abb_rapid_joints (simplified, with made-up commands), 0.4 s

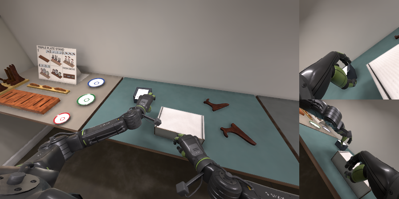R joints 51 43 -90 136 -11 -61 74, 383 -9 100, 41 29 -86, 71 50 50, 7, tips 15 36 124, 24 58 126, 6 58 126, -10 40 66, -22 39 59. L joints 32 41 -49 112 -14 -57 67, 578 178 117, 62 0 -78, -78 1 -62, 55, tips 15 -12 124, 23 -82 126, 6 -81 125, -10 -40 66, -21 -39 59. Torso joints 464. Base. Camera 102 27 591, 71 24 -66, 32 -95 0
T_ROB_R: MoveAbsJ [51.3,43.5,-89.7,136.2,-11.0,-60.8,73.8], v10, fine, tool0;
T_ROB_R: g_MoveTo 7.4;
T_ROB_R: Set_thumb [15.0,35.8,124.2];
T_ROB_R: Set_index [23.8,58.5,125.5];
T_ROB_R: Set_middle [6.1,58.0,125.7];
T_ROB_R: Set_ring [-9.8,40.3,66.0];
T_ROB_R: Set_little [-21.6,39.1,59.3];
T_ROB_L: MoveAbsJ [31.5,40.5,-48.6,112.3,-14.2,-56.7,66.6], v10, fine, tool0;
T_ROB_L: g_MoveTo 54.6;
T_ROB_L: Set_thumb [14.9,-11.9,124.3];
T_ROB_L: Set_index [23.2,-81.6,125.7];
T_ROB_L: Set_middle [6.2,-81.4,125.3];
T_ROB_L: Set_ring [-10.1,-40.3,66.3];
T_ROB_L: Set_little [-21.0,-39.5,59.3];
Set_torso [464.1];
Set_base [0.0,0.0,0.0];

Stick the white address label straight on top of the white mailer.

T_ROB_R: MoveAbsJ [51.4,43.4,-89.7,136.2,-10.9,-60.8,73.8], v10, fine, tool0;
T_ROB_R: g_MoveTo 7.6;
T_ROB_R: Set_thumb [15.0,35.6,124.3];
T_ROB_R: Set_index [23.8,58.7,125.6];
T_ROB_R: Set_middle [6.0,57.9,125.8];
T_ROB_R: Set_ring [-9.9,40.3,66.8];
T_ROB_R: Set_little [-21.4,39.2,59.3];
T_ROB_L: MoveAbsJ [21.1,39.1,-41.5,100.3,-45.0,-46.5,87.9], v300, fine, tool0;
T_ROB_L: g_MoveTo 54.8;
T_ROB_L: Set_thumb [15.5,-11.6,124.1];
T_ROB_L: Set_index [23.1,-81.5,125.7];
T_ROB_L: Set_middle [6.1,-80.9,125.1];
T_ROB_L: Set_ring [-10.1,-40.4,66.6];
T_ROB_L: Set_little [-21.3,-39.5,59.0];
Set_base [0.0,-0.1,0.0];
